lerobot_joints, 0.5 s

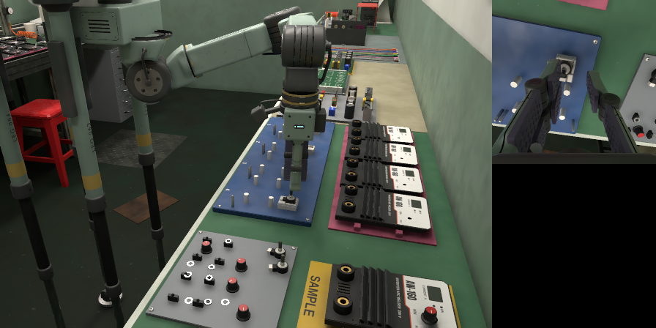R joints -24 107 83 103 72 93 90, 644 -237 890, 0 1 -100, 17 -99 -1, 28. Torso joints 578. Base. Camera 735 -927 1264, -24 86 -45, 96 26 0
{"j1.pos": -24.3, "j2.pos": 107.2, "j3.pos": 82.8, "j4.pos": 103.4, "j5.pos": 71.6, "j6.pos": 93.3, "j7.pos": 89.8, "grip.pos": 23, "t1.pos": 578.3, "forward.pos": 0.0, "left.pos": 0.0, "turn_left.pos": 0.0}

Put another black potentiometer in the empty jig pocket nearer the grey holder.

{"j1.pos": -5.9, "j2.pos": 107.3, "j3.pos": 88.3, "j4.pos": 88.2, "j5.pos": 72.7, "j6.pos": 92.1, "j7.pos": 77.8, "grip.pos": 23, "t1.pos": 578.2, "forward.pos": -0.2, "left.pos": 0.0, "turn_left.pos": 0.0}
